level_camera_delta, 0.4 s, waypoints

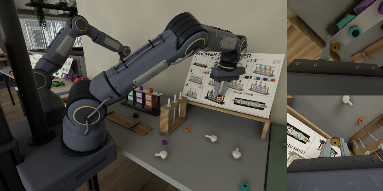R 349 246 682, -2 99 17, -99 0 -15, 24. L -130 298 1056, 0 100 0, 10 0 -100, 25. Base. Camera 444, -1 35 94, 100 2 0

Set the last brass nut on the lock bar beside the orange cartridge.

R418485562500440500489 L501501500500500500489 B500500500
